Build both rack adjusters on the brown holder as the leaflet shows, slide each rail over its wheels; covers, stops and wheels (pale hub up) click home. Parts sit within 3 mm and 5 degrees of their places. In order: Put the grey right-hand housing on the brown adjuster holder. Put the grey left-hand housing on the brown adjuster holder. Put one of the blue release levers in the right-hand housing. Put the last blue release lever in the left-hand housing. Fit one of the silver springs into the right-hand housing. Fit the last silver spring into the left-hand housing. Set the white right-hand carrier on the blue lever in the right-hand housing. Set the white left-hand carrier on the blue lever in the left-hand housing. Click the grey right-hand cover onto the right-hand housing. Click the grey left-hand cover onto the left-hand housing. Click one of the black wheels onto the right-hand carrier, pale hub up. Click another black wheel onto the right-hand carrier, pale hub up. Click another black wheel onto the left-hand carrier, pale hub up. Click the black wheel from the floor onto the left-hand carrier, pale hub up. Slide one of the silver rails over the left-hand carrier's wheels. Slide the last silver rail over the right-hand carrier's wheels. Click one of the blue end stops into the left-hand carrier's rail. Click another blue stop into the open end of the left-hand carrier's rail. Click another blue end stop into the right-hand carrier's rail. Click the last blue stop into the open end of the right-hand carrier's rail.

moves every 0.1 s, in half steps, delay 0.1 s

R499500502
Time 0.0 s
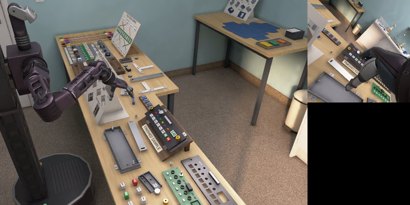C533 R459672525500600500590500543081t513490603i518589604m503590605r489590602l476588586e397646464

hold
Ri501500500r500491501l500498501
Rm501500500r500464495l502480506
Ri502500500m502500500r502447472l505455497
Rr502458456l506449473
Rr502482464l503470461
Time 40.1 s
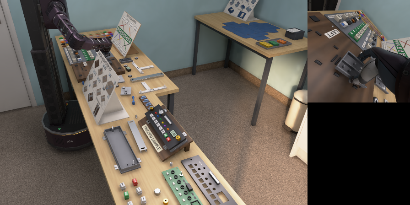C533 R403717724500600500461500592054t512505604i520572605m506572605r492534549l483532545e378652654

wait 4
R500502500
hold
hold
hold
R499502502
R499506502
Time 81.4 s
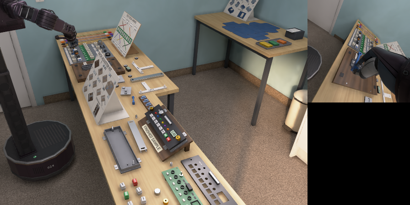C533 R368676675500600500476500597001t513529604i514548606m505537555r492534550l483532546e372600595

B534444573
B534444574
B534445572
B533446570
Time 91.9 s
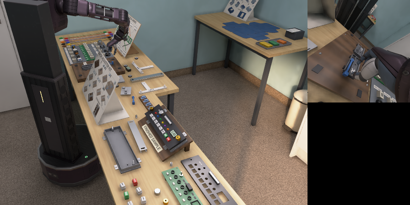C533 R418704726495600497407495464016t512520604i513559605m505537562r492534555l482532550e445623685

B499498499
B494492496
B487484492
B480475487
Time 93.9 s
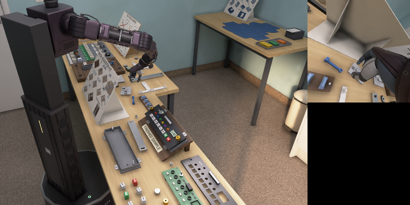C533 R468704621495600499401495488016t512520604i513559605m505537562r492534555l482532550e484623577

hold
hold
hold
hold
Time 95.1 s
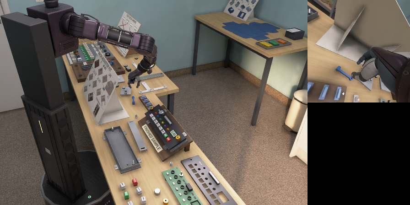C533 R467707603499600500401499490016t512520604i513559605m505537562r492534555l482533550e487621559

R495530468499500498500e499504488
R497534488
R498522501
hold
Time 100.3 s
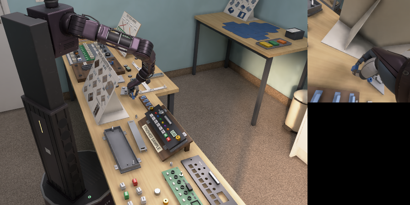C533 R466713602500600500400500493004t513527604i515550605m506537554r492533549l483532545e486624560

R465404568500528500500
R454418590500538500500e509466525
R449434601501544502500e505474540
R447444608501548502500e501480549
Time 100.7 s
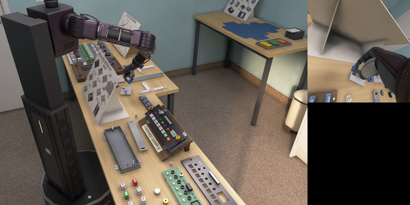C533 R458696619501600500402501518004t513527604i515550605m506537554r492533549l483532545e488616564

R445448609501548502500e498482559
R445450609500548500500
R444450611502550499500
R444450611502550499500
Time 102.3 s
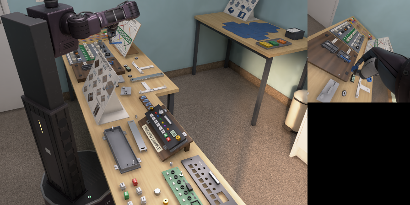C533 R424665689500600500468500595002t512529604i515548605m506537554r492533549l483532545e466595615

hold
hold
B497506500
B493517500
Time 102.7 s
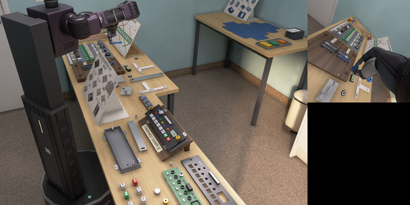C533 R424665689500600500468500595002t512529604i515548604m506537554r492533549l483532545e466595615

B488530500
B483540500
B479549499
B478554499
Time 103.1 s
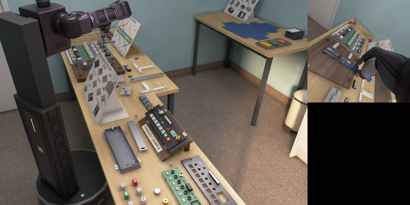C533 R406665693500600500468500595002t512529604i515548604m506537554r492533549l483532545e448595620

B476557499
B476558500
B477556500
B479551500
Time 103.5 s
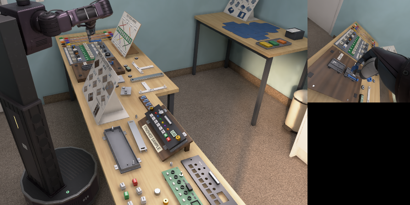C533 R381665700500600500469500595002t512528604i515548605m506537554r492533549l483532545e423595626

B482543499
B486534499
B491522500
B496509500
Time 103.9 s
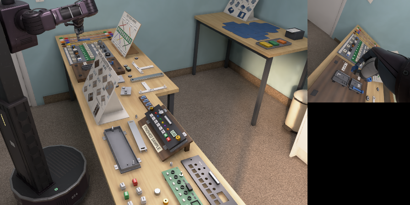C533 R365665703501600500469500595002t512528604i515548604m506537554r492533549l483532545e409595629

hold
R508500498501500502500
hold
hold
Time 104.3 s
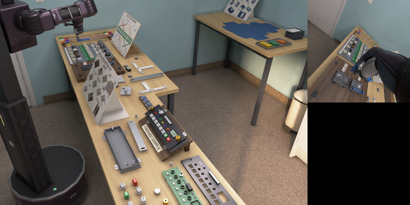C533 R366665703500600500469500595002t512528604i515548605m506537554r492533549l483532545e407595630

R492498500
hold
hold
hold
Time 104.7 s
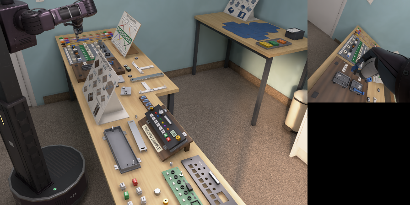C533 R365665704500600500469500595002t512528604i515549605m506537554r492533549l483532545e407595630

R498520499
R498544499
R498570499
R497588497
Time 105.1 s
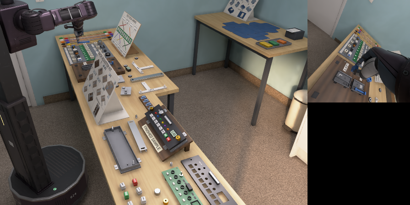C533 R365671704500600500469500595002t511528604i515549605m506537554r492533549l483532545e407598630

R499604496e483570507
R499612496e477574506
R499608496
R497602497
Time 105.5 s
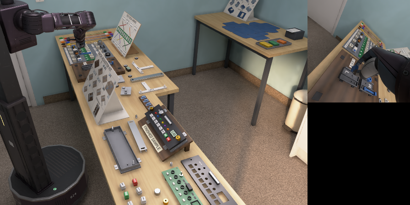C533 R365693703500600499469500595003t511528604i515549605m506537554r492533549l483532545e403613632

R499588498e471576494
R499574498
R499556498
R498538499
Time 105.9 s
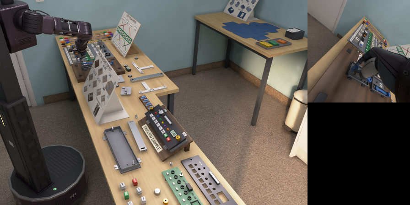C533 R366712702500600500469500595003t511527604i515549605m506537554r492533549l483532545e396629631

R498518501
hold
hold
hold
hold
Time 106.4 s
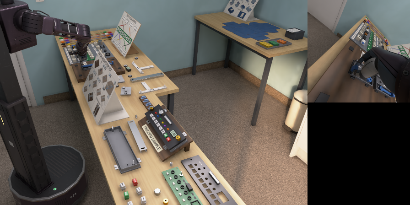C533 R366714703500600500469500595004t511527604i515549605m506537554r492533549l483532545e394631631

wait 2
R493502498507500496500
R489504499512500492500
R491508498510500493500
R496508499
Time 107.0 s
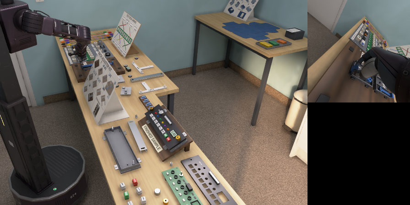C533 R365715703502600504469497595004t511527604i515549605m506537554r492533549l483532545e395634629

R498506499
hold
hold
hold
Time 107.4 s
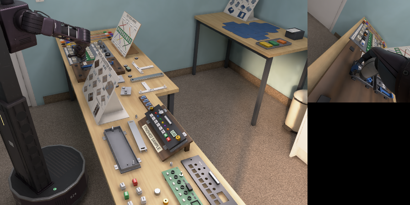C533 R364716703504600506469495595004t511527604i515549605m506537554r492533549l483532545e394636628

R498502501
R498506501
R498508499
R498510499
R498510501
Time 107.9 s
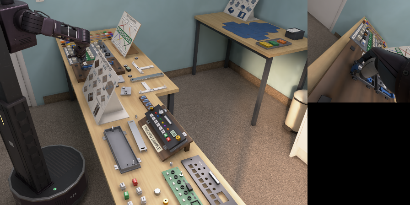C533 R364718703504600506469495595004t511527604i515549605m506537554r492533549l483532545e393637628

R498510501
R500508500
R499508498
R498508499
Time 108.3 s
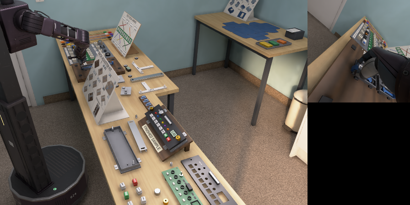C533 R364720703504600506469495595004t511527604i515549605m506537554r492533549l483532545e392638629

hold
R498500501
hold
hold
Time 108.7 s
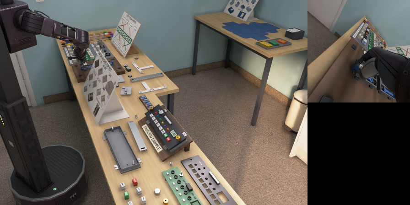C533 R364720703504600506469495595004t510527604i515549605m506537554r492533549l483532545e392638629

R498500499
hold
hold
Rt504515495i501486494
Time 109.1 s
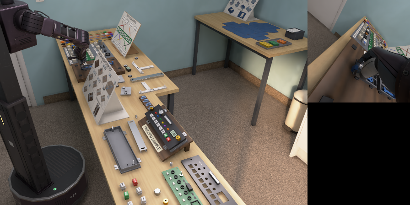C533 R364720703504600506468495595004t510527604i514549605m506537554r492533549l483532545e392638629

Rt502507498i501493498
Rt500499500i501500500
Rt500498500i500502500
Rt501496500i500504500
Ri500504500
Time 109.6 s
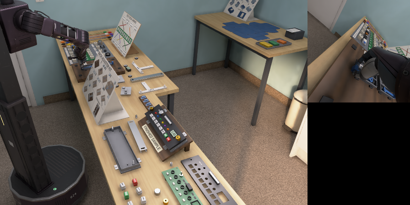C533 R364720703504600506469495595008t510524604i515552605m506537554r492533549l483532545e392638629

Ri500503500r500500501
Rt501499500i499502500m500499504r500500503l500500501
Ri498502500m500500505l499501503
R498496501t501500500m500500505
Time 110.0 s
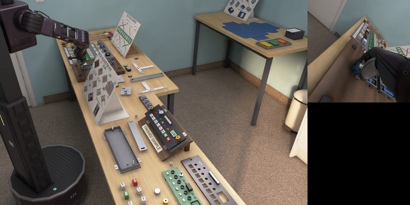C533 R364720703504600506469495595012t511522604i514555605m506536557r492533551l482532547e392638629

R498490501m500500504r499501503l500500502
R499480498m500500502
R499470498m500500502r500500503l500500502
R500464500r500500502
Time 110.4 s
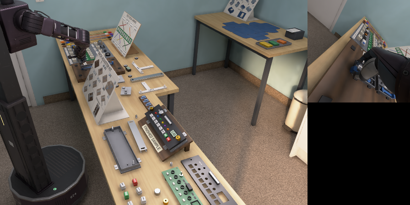C533 R364717702504600506469495595012t512522604i513556605m506536561r492534554l482532549e394636628

R498462501t501500500
R498466499
R498472501
R498484501
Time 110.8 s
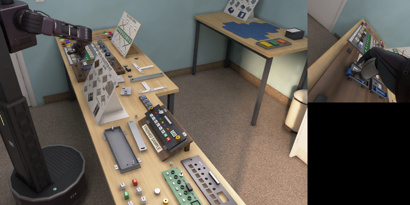C533 R364710703504600506468495595012t513522604i513556605m506536562r492534555l482533550e397633628

hold
R498498499
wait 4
Ri500501500
Rt500496501i500506501m499500505
Rt500486502i500515502m499506522
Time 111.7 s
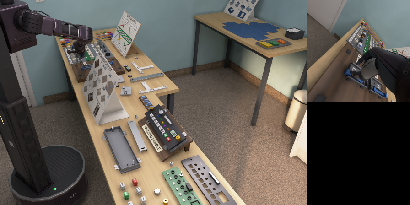C533 R364709703504600506469495595013t513522604i513557605m506536562r492534555l482533550e398632627

Rt500475501i502524501m498527538
Rt500473498i504523498m501548535
Ri503516497m502545519
Rm500526504
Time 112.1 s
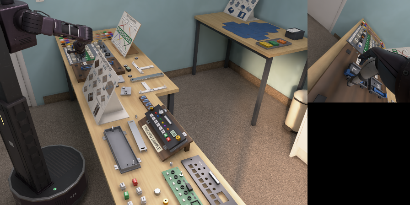C533 R364709703504600506469495595070t513495605i516583606m505571604r492534555l482533550e398632627

Ri503505499m500511500
hold
R498494501t500505501i502494501m500492500
R498472501t500511501i501488501m500489500
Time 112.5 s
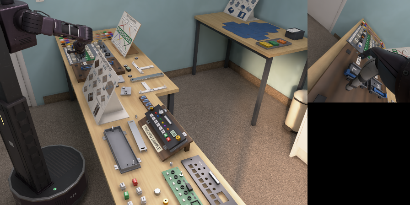C533 R364709703504600506469495595081t513491604i520586605m505587606r492534555l482533550e398632628

R498446499t500515501m500489500
R499420498t500512500i500494499m500488500
R500398500t500511500i500493499m500488500e535432500
R498380501t500512500i500491500m500488500e534416503
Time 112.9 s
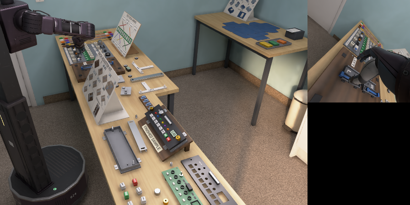C533 R365696703504600507469495595055t513506605i520575606m505572606r492534555l482533550e403627627

R498372499t500511500i500490500m500488500e531410500
R499370496t500510500i500489500m500492500e528408494
R506370490498504501500t500505500i500489500m500494500e527410486
R524380475498510501500t500503500i500493500m500496500e535420469
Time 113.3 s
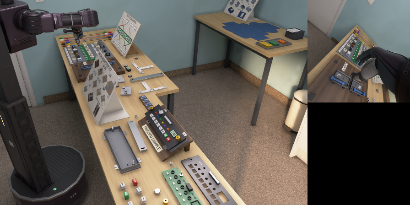C533 R365670702504600507469495595029t513519605i520562606m505559606r492534555l482533550e409609627

R543394455498516501500t500502499i500498499m500498499e542430449
R567424434498524501500t501508498i500496498m500495498r500500499l501500499e550450428
R583456419497530503500t500502500i500499500m500499500r500500501l501500500e557472407
R592478412497534503500m500501501r500500501e554486398
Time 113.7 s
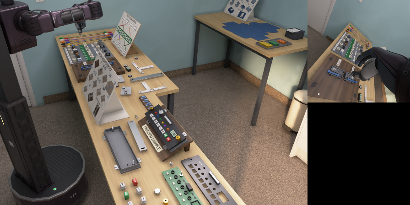C533 R378650689504600505485495599018t513525604i520555605m505554604r492534555l482533550e421594611

R593494410498534501500e545494394
R591502410498534501500m500501500
R594502412496534501500
R595500409496536501500
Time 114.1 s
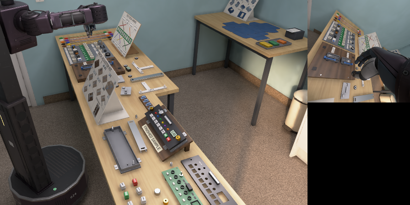C533 R396649673504600504507496600021t513523605i520556606m505556605r492534556l482533550e427593595

R595502409496536501500e513502384
R593502410499534502500e501502392
R593502410499534502500
R593500410498534501500
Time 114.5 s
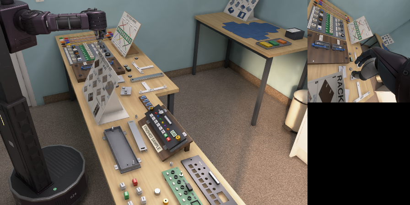C533 R418649652503600502534497594021t513523605i520556606m505556605r492534556l482533550e430595565

R594498412498534501500
R594502412499534502500
R590510413499534502500
R584526421498532501500
